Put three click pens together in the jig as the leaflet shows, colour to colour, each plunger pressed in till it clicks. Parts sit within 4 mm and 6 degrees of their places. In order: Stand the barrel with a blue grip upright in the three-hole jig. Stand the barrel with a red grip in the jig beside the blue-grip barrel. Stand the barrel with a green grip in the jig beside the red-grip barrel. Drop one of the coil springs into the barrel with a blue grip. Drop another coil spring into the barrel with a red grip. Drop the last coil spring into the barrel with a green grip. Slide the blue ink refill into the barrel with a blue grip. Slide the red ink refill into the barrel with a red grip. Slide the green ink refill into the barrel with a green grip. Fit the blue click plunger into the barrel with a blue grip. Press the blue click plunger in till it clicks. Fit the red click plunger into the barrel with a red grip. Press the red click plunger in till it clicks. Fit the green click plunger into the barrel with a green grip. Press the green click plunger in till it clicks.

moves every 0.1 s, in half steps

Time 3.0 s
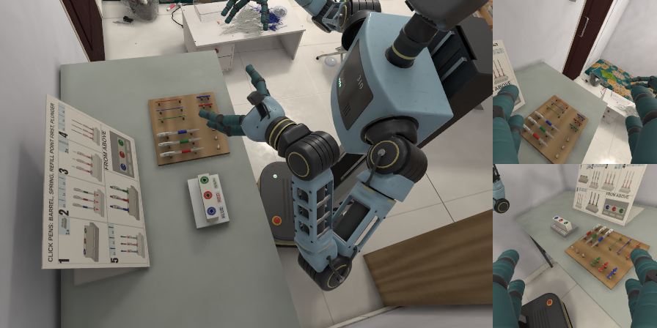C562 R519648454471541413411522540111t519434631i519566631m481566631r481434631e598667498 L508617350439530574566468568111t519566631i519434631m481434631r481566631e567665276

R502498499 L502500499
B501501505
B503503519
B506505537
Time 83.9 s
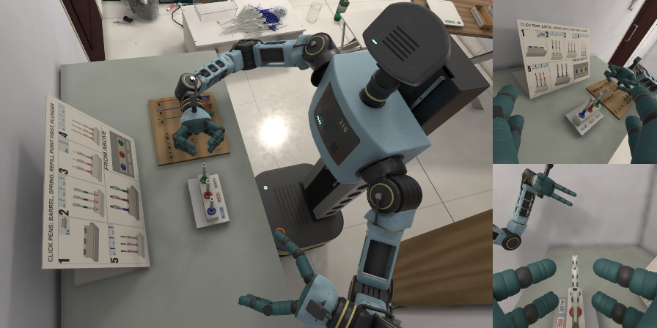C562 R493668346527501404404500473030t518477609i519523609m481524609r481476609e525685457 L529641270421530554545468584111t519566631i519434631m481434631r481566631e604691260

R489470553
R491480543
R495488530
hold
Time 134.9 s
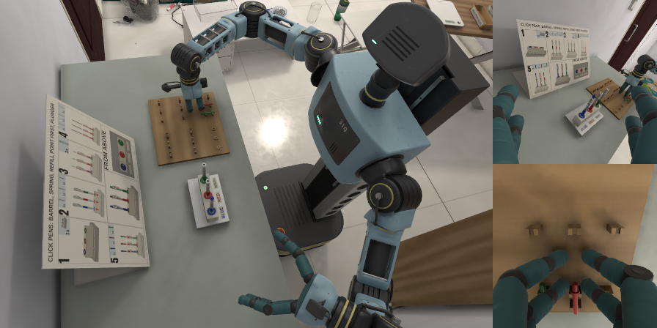C562 R480711416507600502473500596010t518487631i519513631m481513632r481487631e526661473 L529641270421530554545468584111t519566631i519434631m481434631r481566631e604691260

Rt500504500i500495500m500494499r500505500
Rt500504500i500495500m500494499r500505500
Rt500504500i500495500m500499500r500501500
Rt500504501i500495500
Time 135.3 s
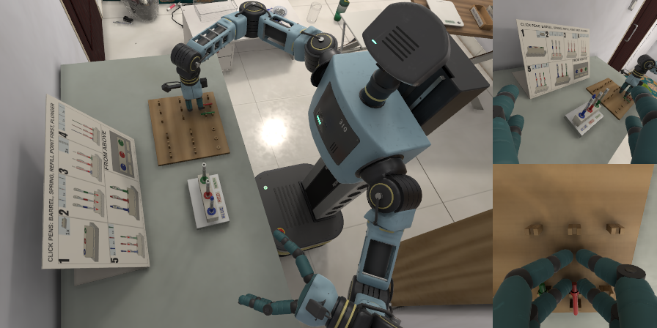C562 R480711416507600502473500596001t518491631i519508631m481509632r481489632e526661473 L529641270421530554545468584111t519566631i519434631m481434631r481566631e604691260

Rt500504500i500496500r500500499
R501496502t500501499i500497498m500495498r500505498
R501488502t500502498i500495497m500493497r500508497
R503476501t500503498i500494497m500491497r500509497
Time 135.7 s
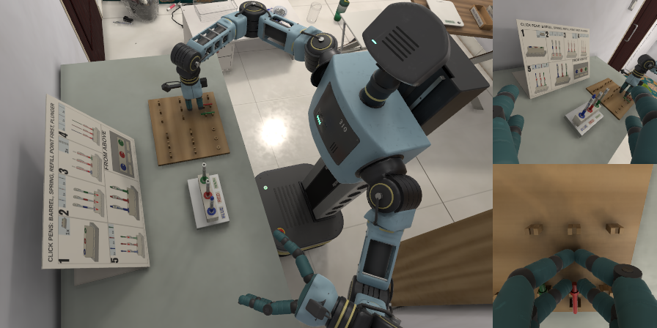C562 R480711416507600502473500596000t518493631i519506631m481509631r481490631e526661473 L529641270421530554545468584111t519566631i519434631m481434631r481566631e604691260

R503458496r500508498
R505442488496496502500
R509426469484486508500
R514414448472476516500
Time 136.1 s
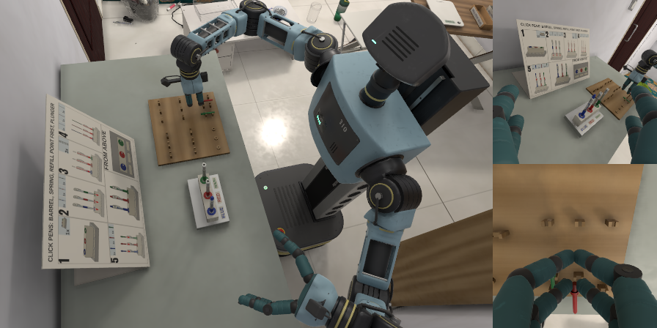C562 R481702414505600499471503596000t518493631i519506631m481509632r481490632e526659473 L529641270421530554545468584111t519566631i519434631m481434631r481566631e604691260

R516408426457466526500
R519408414447458532500
R522412403440452536500t500502499i500496498
R522416399437448535500
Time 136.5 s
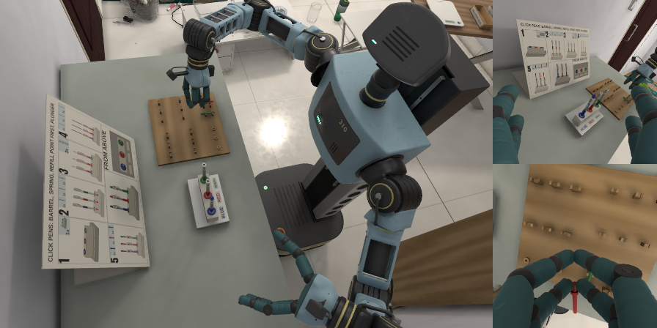C562 R484686399492595471448521583000t518493631i519506631m481509632r481490632e528657476 L529641270421530554545468584111t519566631i519434631m481434631r481566631e604691260

R522422394437448535500
R522426390435448536500
R523428387436448538500
R522430385434448538500
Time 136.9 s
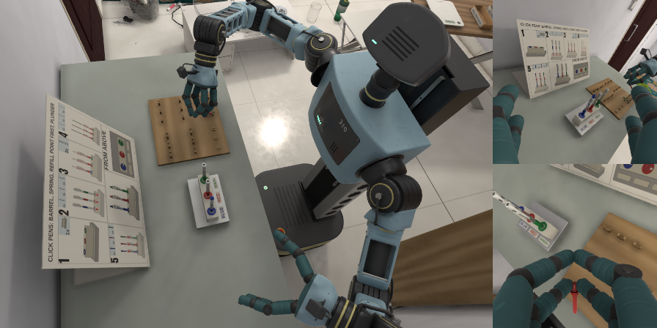C562 R488673380489576436421532552000t518493631i519506631m481509632r481490632e529659477 L529641270421530554545468584111t519566631i519434631m481434631r481566631e604691260

R521434383433448537500e484536477
R521440383433448537500
R519444380433450537500
R520450377433450537500
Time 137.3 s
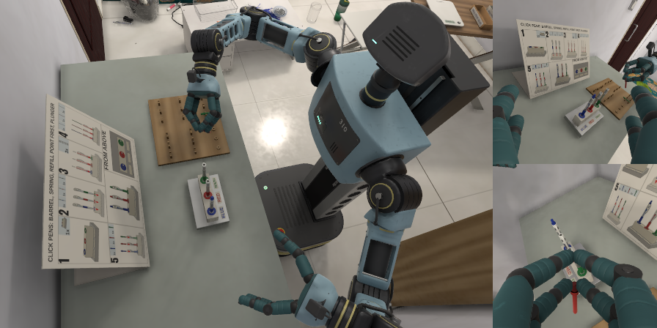C562 R492661359501545411404526512000t518493630i519506631m481509632r481490632e525666470 L529641270421530554545468584111t519566631i519434631m481434631r481566631e604691260

R520456377437452535500t500502499
R519466380440456533500
R518484392453466527500
R515502407465476520500
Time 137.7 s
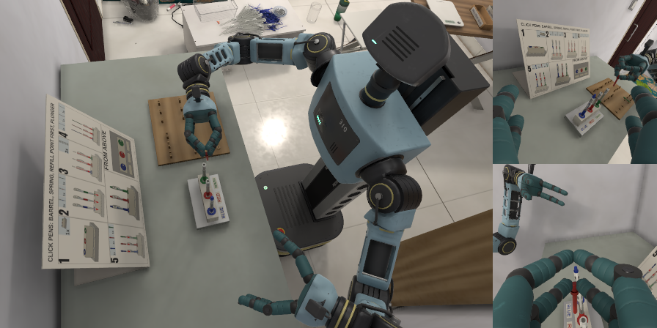C562 R496655338521515403402507479000t518493630i519506630m481509632r481490632e519678452 L529641270421530554545468584111t519566631i519434631m481434631r481566631e604691260

R513516437479486511500
R508524464
R504518487
R503510496498500501500
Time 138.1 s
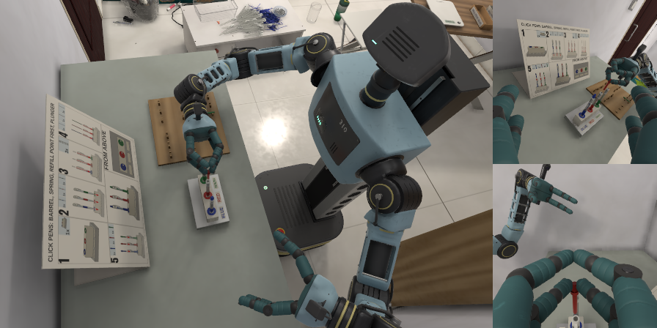C562 R498657330527507404404500473000t518493630i519506630m481509632r481490632e519683443 L529641270421530554545468584111t519566631i519434631m481434631r481566631e604691260

hold
hold
Ri500497498
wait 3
R500498504
hold
